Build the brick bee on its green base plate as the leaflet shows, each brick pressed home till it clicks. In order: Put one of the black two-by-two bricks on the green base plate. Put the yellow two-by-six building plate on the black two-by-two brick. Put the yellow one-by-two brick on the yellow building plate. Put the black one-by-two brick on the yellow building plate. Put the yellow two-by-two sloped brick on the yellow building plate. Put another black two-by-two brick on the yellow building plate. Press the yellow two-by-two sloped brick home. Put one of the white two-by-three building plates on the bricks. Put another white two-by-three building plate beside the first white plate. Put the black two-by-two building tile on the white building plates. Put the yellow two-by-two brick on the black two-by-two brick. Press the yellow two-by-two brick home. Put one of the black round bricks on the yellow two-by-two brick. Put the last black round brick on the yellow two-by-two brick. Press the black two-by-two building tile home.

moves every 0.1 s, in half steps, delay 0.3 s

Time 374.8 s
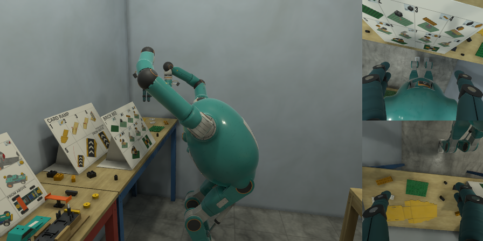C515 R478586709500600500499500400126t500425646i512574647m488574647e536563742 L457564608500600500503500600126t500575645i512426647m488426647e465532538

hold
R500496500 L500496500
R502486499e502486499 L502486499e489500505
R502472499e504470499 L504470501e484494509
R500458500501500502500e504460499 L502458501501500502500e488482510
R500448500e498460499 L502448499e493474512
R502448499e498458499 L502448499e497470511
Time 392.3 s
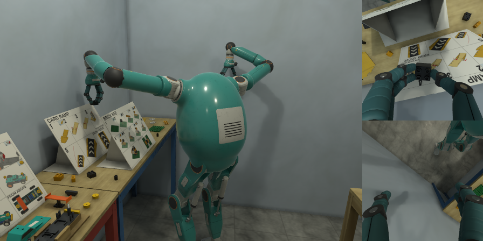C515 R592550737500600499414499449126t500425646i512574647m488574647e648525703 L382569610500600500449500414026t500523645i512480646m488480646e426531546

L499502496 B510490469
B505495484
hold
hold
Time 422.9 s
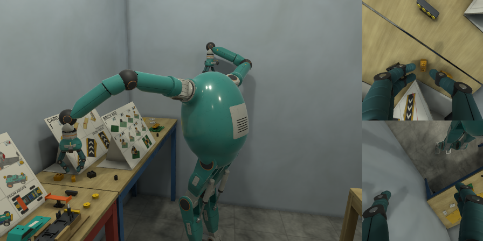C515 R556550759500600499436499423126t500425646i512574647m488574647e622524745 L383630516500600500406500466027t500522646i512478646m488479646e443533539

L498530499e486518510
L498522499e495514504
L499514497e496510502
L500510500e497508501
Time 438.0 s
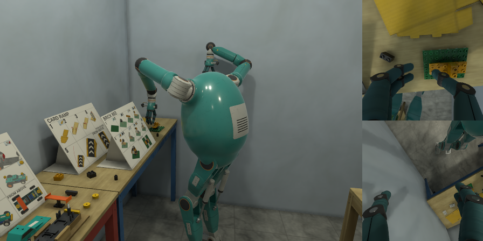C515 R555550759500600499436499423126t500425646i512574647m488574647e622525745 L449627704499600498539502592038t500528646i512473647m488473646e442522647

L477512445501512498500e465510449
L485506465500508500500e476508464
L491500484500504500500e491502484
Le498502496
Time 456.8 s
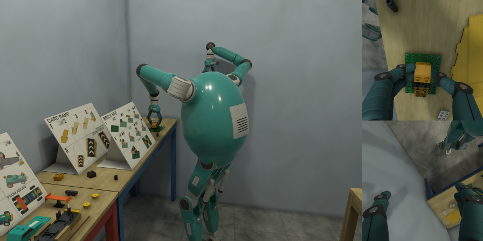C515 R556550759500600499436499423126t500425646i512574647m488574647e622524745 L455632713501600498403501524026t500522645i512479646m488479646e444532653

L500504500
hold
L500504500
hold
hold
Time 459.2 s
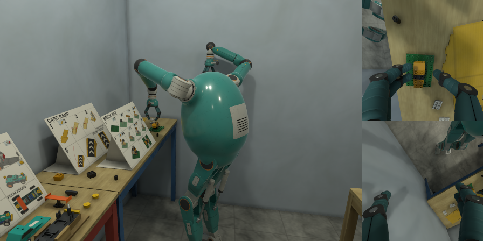C515 R556550759500600499436499423126t500425646i512574647m488574647e622524745 L450619710501600499403501526041t500530645i512472647m488471646e442524647

L413466432500508500500
L416466432500508500500
L420470425500508500500
L424472420499508502500
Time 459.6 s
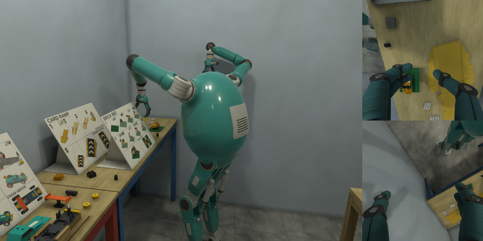C515 R555550759500600499436499423126t500425646i512574647m488574647e622524745 L432611696501600500405501531041t500530645i512472647m488471646e434518632

L431476413499508502500
L439480406500508500500e489488414
L448484400500508500500
L457488397500508500500
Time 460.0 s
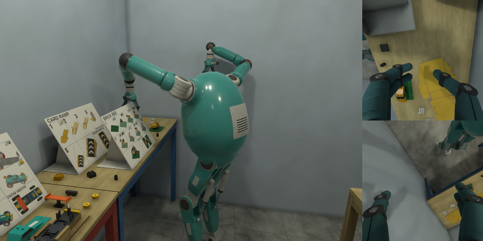C515 R555550759500600499436499423126t500425646i512574647m488574647e622524745 L415604680501600500407500537041t500530645i512472647m488471646e427516614

L467492394500508500500
L473500389498508499500
L478502388498508499500e513520394
L480500389500506500500e517524395
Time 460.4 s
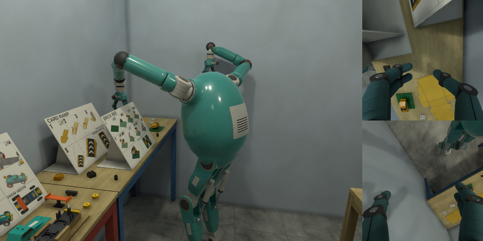C515 R556550759500600499436499423126t500425646i512574647m488574647e622525745 L404601659500600501409500542041t500530645i512472647m488471646e426514595

L481500387499506502500
L481502387497508501500
L480502389498508499500
L480502389500508500500
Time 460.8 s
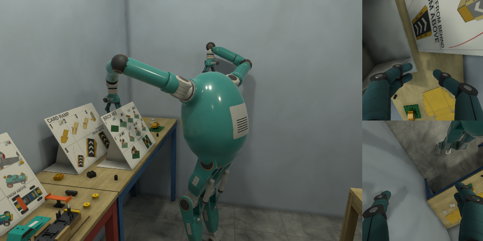C515 R555550759500600499436499423126t500425646i512574647m488574647e622524745 L399601635500600501412500547041t500530645i512472647m488471646e428517572

L481500387500508500500
L481500387498508499500
L480502389498508499500
L480502389500508500500
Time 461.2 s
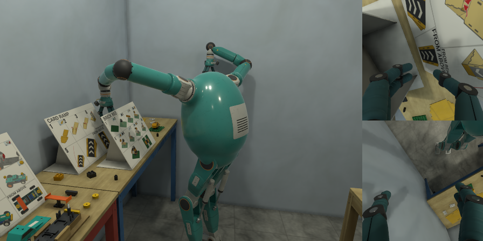C515 R555550759500600499436499423126t500425646i512574647m488574647e622524745 L395601611500600501415500552041t500530645i512472647m488471646e435523552

L480500389499506502500
L481500387499506502500
L481502387498508499500
L480502389498508499500
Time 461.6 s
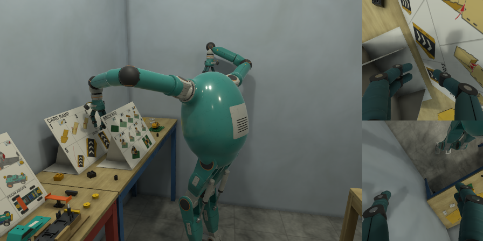C515 R555550759500600499436499423126t500425646i512574647m488574647e622524745 L391601586500600501418500557041t500530645i512472647m488471646e445529538

L482502390498508499500e525516478
L484504389499508502500
L489514393499508502500
L500530398500508500500
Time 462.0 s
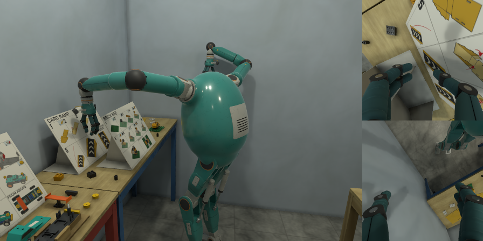C515 R556550759500600499436499423126t500425646i512574647m488574647e622524745 L386601562501600501421500562041t500530645i512472647m488471646e453533531

L513544414500508500500
L526558428499506502500e527514482
L535568449499506502500e531520480
L544574465e525504485
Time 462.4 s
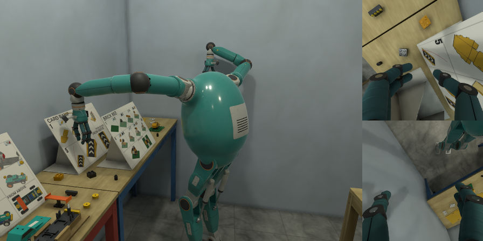C515 R555550759500600499436499423126t500425646i512574647m488574647e622524745 L385605540501600501425500566041t500530645i512472647m488471646e457535527

L545572478500504500500e516482494
L544570482498504499500e505472503
L534554490e498478506
L523536492500502500500e497484505
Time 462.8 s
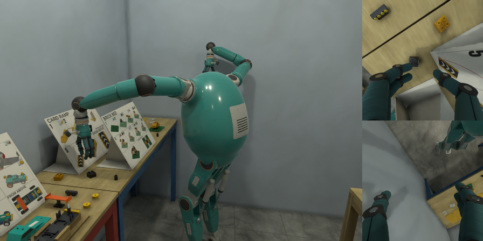C515 R556550759500600499436499423126t500425646i512574647m488574647e622524745 L393620530500600501428500569041t500530645i512472647m488471646e463538524

L511518495e498490503
hold
hold
hold
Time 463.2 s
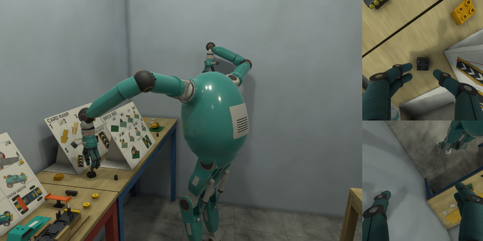C515 R556550759500600499436499423126t500425646i512574647m488574647e622524745 L399631527501600500429500570041t500530645i512472647m488471646e463533525

hold
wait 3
L497510501499498502500
L494522501499496502500e482496512
L494528501499496502500e473492518
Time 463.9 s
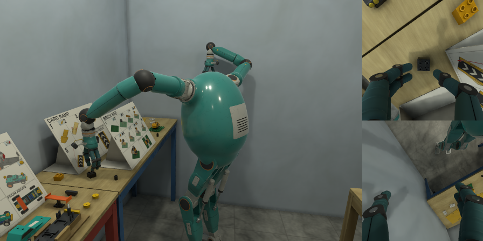C515 R555550759500600499436499423126t500425646i512574647m488574647e622524745 L399631527501600500429500571041t500530645i512472647m488471646e462533525

L496530499499496502500e470492518
L498524499e475494515
L501518498e482496512
L501512498e489498509
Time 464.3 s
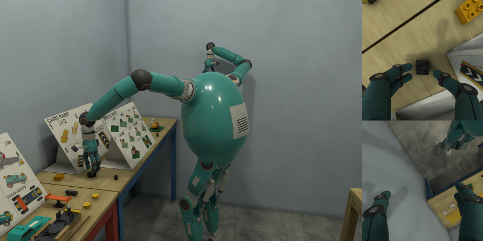C515 R555550759500600499436499423126t500425646i512574647m488574647e622525745 L399636527500600500427500569041t500530645i512472647m488471646e459532527

L499506502e491498506
L499502502
hold
hold
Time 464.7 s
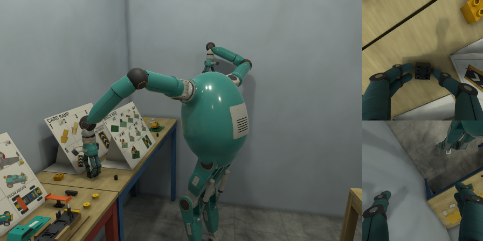C515 R555550759500600499436499423126t500425646i512574647m488574647e622525745 L399639527500600500427500568041t500530645i512472647m488471646e455531530

Lt500497500i500504500m500503500
Lt500490500i500505500m500510500
hold
Lt500496500i500505500m500504500
Lt500501500i500505500m500499500
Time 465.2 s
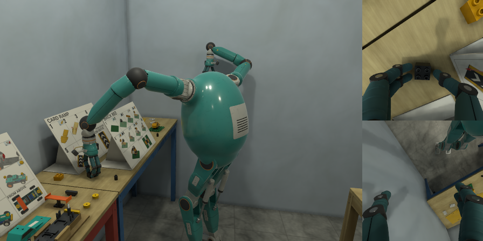C515 R555550759500600499436499423126t500425646i512574647m488574647e622524745 L399640527500600500427500568041t500530645i512472647m488472646e454531530

Lt500499500i500501500m500501500
Lt500488497i500506498m500509498
Lt500477491i500514495m500517495
Lt500473488i500519493m500521493
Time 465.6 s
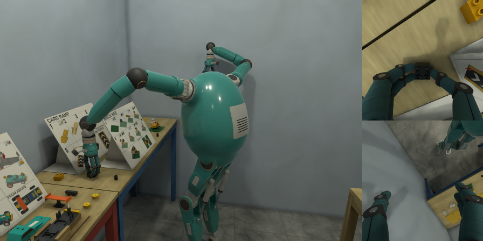C515 R556550759500600499436499423126t500425646i512574647m488574647e622524745 L399640527499600500427500568030t500524645i512477647m488477647e454531530

L500496500t500477490i500517494m500519493
L500490500t500479491
L500480500t500480492i500516495m500518494e509490497
L501470498t500481492m500517494e511486498
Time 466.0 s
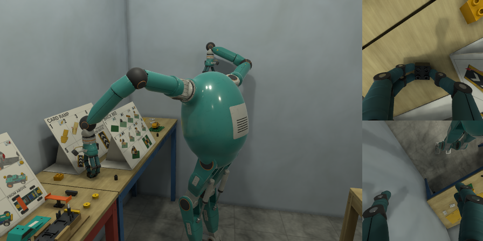C515 R555550759500600499436499423126t500425646i512574647m488574647e622524745 L399640527499600500427500568026t500521645i512478646m488478646e454531530

L501466498t500481493i500515495e515484496
L500468500
L499478502t500482493m500516495
Li500514495
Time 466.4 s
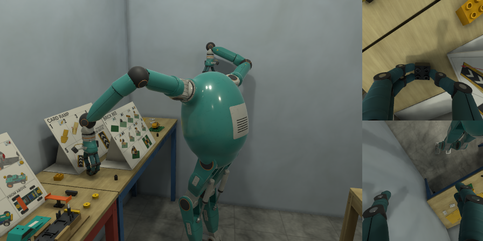C515 R555550759500600499436499423126t500425646i512574647m488574647e622524745 L399636527499600500427500568026t500521645i512478646m488478646e456529529

hold
hold
hold
L491486503
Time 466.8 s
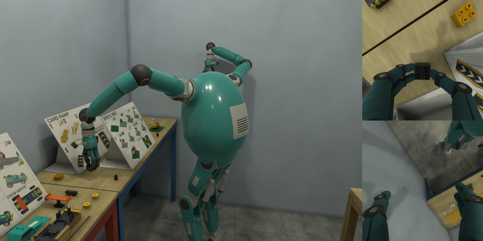C515 R556550759500600499436499423126t500425646i512574647m488574647e622524745 L399631527500600500427500568026t500521645i512478646m488478646e459527528

L481466506
L470446511500498500500
L465434515
L461426521500496500500
L461424529
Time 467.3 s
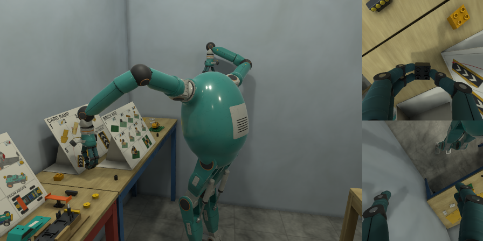C515 R555550759500600499436499423126t500425646i512574647m488574647e622524745 L396628528499600500427500568026t500521645i512478646m488478646e459527528

L464428545500496500500
L471436563501494498500
L483450581501494498500
L495466594500494500500e488506506
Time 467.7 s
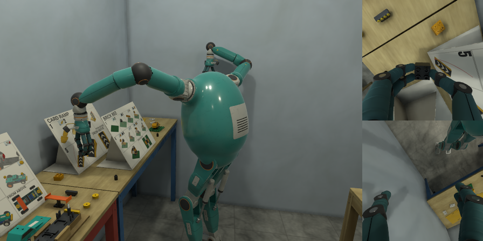C515 R555550759500600499436499423126t500425646i512574647m488574647e622524745 L388610534499600500425500566026t500521645i512478646m488478646e458525530

L506482604500494500500
L514492610500494500500
L518498610500494500500
L520502609500494500500
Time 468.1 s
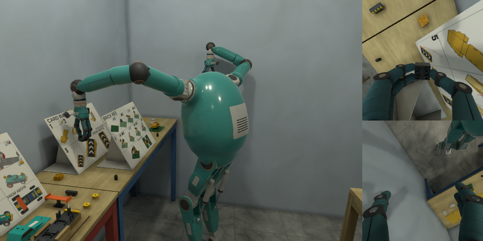C515 R555550759500600499436499423126t500425646i512574647m488574647e622524745 L385601549500600500423500563026t500521645i512478646m488478646e456525531

L520502611501494498500
L518500610501494498500
L518500610502494501500
L518500610502492501500
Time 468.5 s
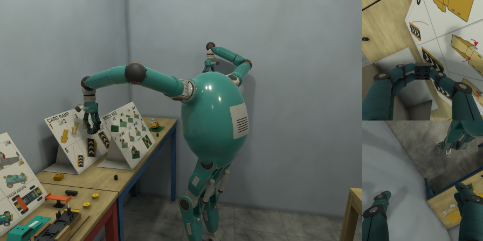C515 R556550759500600499436499423126t500425646i512574647m488574647e622525745 L389600572499600499420500560026t500521645i512478646m488478646e451526534

L521500610
L520502611501494498500
L518502610500494500500e452508559
L518500610500494500500e450506568
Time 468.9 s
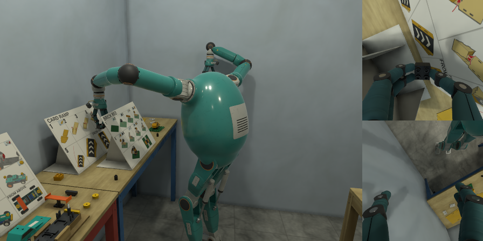C515 R555550759500600499436499423126t500425646i512574647m488574647e622525745 L393600596499600500417500556026t500521645i512478646m488478646e443528541

L518498610502494501500e454504573
L520502609503492499500
L518500610502494501500
L520500611500494500500
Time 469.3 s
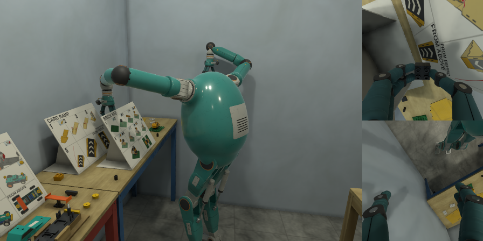C515 R555550759500600499436499423126t500425646i512574647m488574647e622524745 L397600620500600499415500552026t500521645i512478646m488478646e432530554

L521500610500494500500
L522502608500494500500
L527504609502494501500e483504598
L532506608502494501500
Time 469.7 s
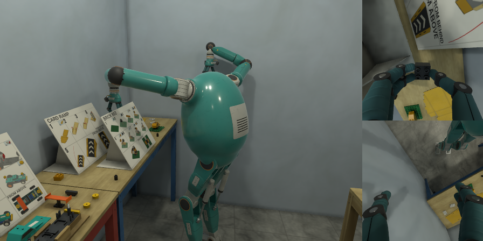C515 R555550759500600499436499423126t500425646i512574647m488574647e622524745 L402601643500600500412500548026t500521645i512478646m488478646e423532572

L540510603500494500500
L545514600500492500500
L552518597502492501500
L558520592502494501500
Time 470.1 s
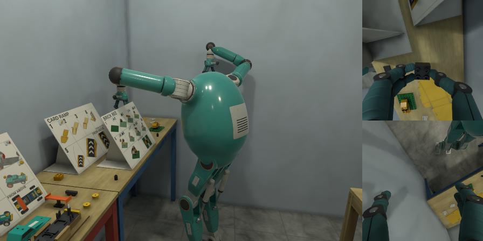C515 R555550759500600499436499423126t500425646i512574647m488574647e622525745 L408601666500600500410500544026t500521645i512478646m488478646e419534593

L564524586500494500500
L569526582500494500500
L573530580500494500500e530512587
L575530579500494500500
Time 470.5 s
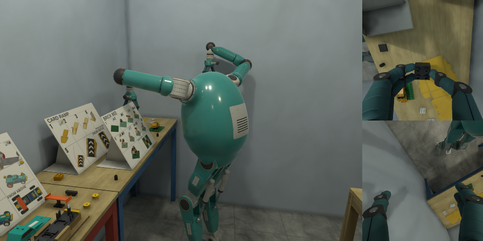C515 R555550759500600499436499423126t500425646i512574647m488574647e622525745 L419605687500600499408500539026t500521645i512478646m488478646e420537613

L573528577500494500500
L573530577500494500500
L575530579501494503500
L574532576501494503500
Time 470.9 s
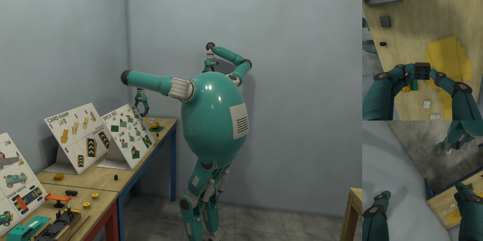C515 R555550759500600499436499423126t500425646i512574647m488574647e622524745 L434611704500600499406500535026t500521645i512478646m488478646e427540631

L567536568500496500500
L558538557500496500500
L538536536
L521528519
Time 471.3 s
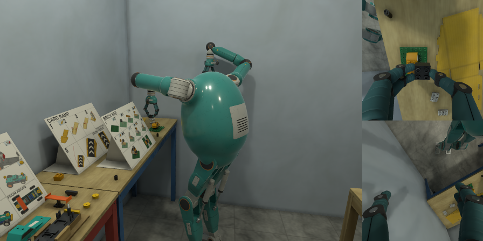C515 R555550759500600499436499423126t500425646i512574647m488574647e622524745 L450618721499600498405500530026t500521645i512478646m488478646e438545649

L507518507t500483494i500514496
L503508502
hold
L500502500
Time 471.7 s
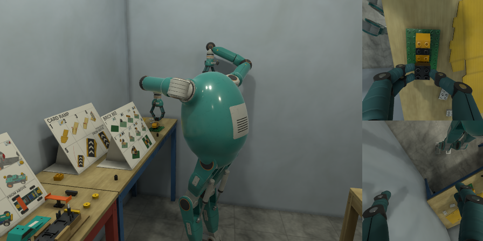C515 R556550759500600499436499423126t500425646i512574647m488574647e622524745 L459625729499600497404500528026t500521645i512478646m488478646e448551658

hold
hold
Lt500483494i500512496m500515495
hold
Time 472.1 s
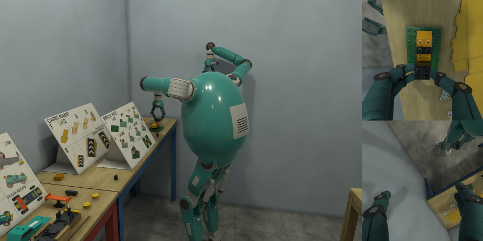C515 R555550759500600499436499423126t500425646i512574647m488574647e622524745 L460626730499600498404500529026t500521645i512478646m488479646e448552659

Lt500484494
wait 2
L499506502501500498500
L497514501
L498518499501502496500
L498516499
L498510499
L499506497
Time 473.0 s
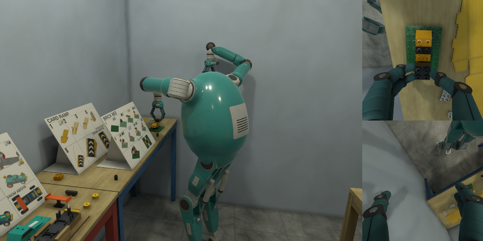C515 R556550759500600499436499423126t500425646i512574647m488574647e622524745 L459628730500600498404501529026t500521645i512478646m488479646e448553658

L501504496
L501504498
L500504500
L499504502
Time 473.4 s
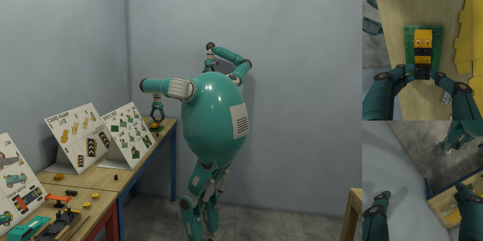C515 R556550759500600499436499423126t500425646i512574647m488574647e622524745 L459630730502600498404502529026t500521645i512478646m488479646e448554658

L500504500
L500506500
hold
hold
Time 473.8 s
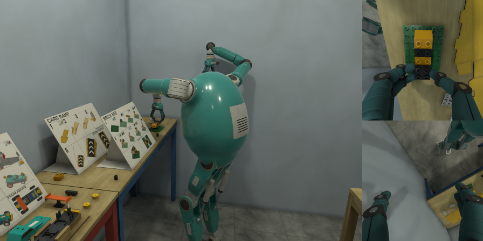C515 R556550759500600499436499423126t500425646i512574647m488574647e622524745 L459631729502600498404502529026t500521645i512478646m488479646e448555658

hold
L500502500t500491498i500506499m500508498
L500498500t500501500i500500501m500500501
Lt500502500i500499500m500498500
Lt500503500i500497500m500497500
Lt500503499i500496499m500496499
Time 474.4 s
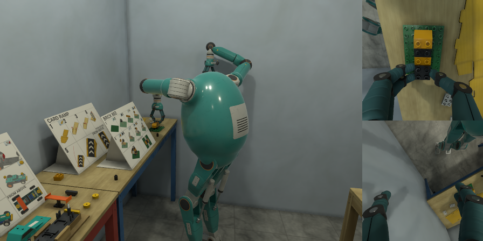C515 R556550759500600499436499423126t500425646i512574647m488574647e622524745 L459631729502600498404502529026t500522645i512478646m488479646e448555658

Lt500503500
Li500499500
Lt500502500i500499500
L500496500
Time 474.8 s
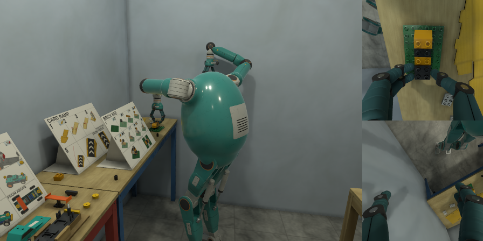C515 R555550759500600499436499423126t500425646i512574647m488574647e622524745 L459631729502600498404502529034t500525645i512474646m488475647e448555658

L501490498t500501500
L501480498500510500500
L499474494500526500500t500504500i500496500m500495500
L498480489502556501500
L500492483502584501500t500504500
